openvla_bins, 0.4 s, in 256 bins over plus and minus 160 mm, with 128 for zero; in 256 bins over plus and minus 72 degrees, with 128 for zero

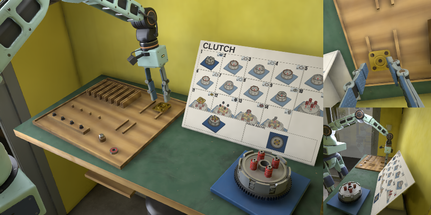R -6 -46 1063, 19 87 45, -81 -12 57, 47. Base. Camera 610, -6 -84 -54

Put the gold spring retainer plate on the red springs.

127 130 132 128 128 128 87 128 128 128
